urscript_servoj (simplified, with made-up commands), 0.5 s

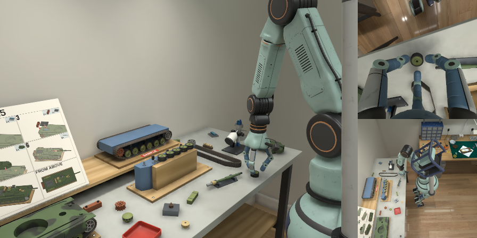R joints 33 18 140 14 17 -80, 244 -175 35, 0 0 -100, 84 55 0, 39, tips 0 -27 147, 24 14 147, -24 14 146. Torso joints 277. Base. Camera -70 825 530, 53 -80 -28, -83 -55 0
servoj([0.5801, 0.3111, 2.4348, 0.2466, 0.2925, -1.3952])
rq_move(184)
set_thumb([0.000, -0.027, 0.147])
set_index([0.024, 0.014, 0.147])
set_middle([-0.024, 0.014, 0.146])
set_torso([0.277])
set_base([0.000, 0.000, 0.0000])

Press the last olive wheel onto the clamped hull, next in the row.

servoj([0.5802, 0.3614, 2.4330, 0.2949, 0.2437, -1.4445])
rq_move(230)
set_thumb([0.000, -0.016, 0.144])
set_index([0.010, 0.006, 0.142])
set_middle([-0.012, 0.007, 0.143])
